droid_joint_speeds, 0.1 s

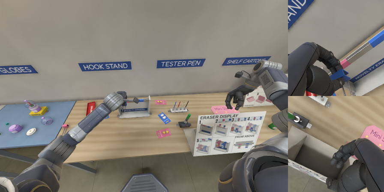R joints 60 90 -85 27 89 -101 -24, 427 -573 285, -67 19 -71, 72 -3 -69, 27, tips 16 26 124, 23 67 126, 7 67 125, -10 40 66, -21 39 59. L joints 31 49 -71 101 12 -82 47, 558 93 238, 18 4 -98, -98 4 -18, 11, tips 15 -34 124, 23 -59 125, 7 -60 125, -10 -42 56, -22 -42 51. Torso joints 702. Base. Camera 115 -8 746, 70 -6 -71, -8 -100 0

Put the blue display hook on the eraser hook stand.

[0.01, 0.01, 0.00, 0.01, 0.00, -0.01, 0.01, 0.73, 0.000, 0.000, 0.000, 0.000, 0.000, 0.000, 0.000, 0.000, 0.000, 0.000, 0.000, 0.000, 0.000, 0.000, 0.000, -0.79, 0.36, 0.26, -0.53, 0.02, -0.10, 0.37, 1.00, 0.000, 0.000, 0.000, 0.000, 0.000, 0.000, 0.000, 0.000, 0.000, 0.000, 0.000, 0.000, 0.000, 0.000, 0.000, -0.005, 0.000, 0.000, 0.00]
